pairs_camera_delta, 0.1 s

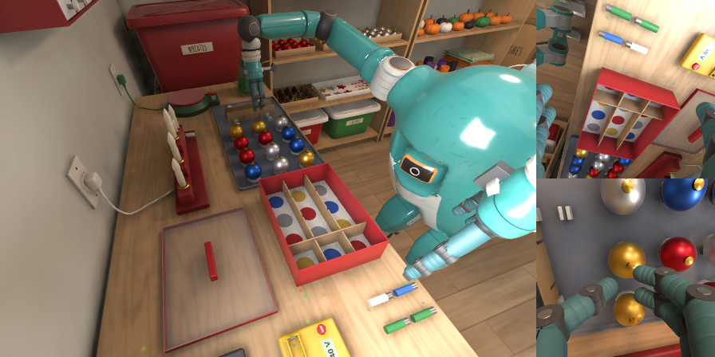R -41 -264 891, 8 82 56, 30 52 -80, 14, tips 0 -16 145, 12 15 147, -12 15 147. L 248 87 350, -13 56 82, -80 43 -42, 126, tips 0 75 145, 12 -74 147, -12 -74 147. Base. Camera 534, -4 -72 -69

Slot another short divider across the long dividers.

R: position x=-17 y=-35 z=+39 rotation rx=+0.3 ry=-0.1 rz=+0.1 grip=+1 thumb thumb_x=+0 thumb_y=+0 thumb_z=+0 index index_x=+0 index_y=+0 index_z=+0 middle middle_x=+0 middle_y=+0 middle_z=+0 | L: position x=+0 y=+0 z=+0 | base forward=+0 left=+0 turn_left=+0.0
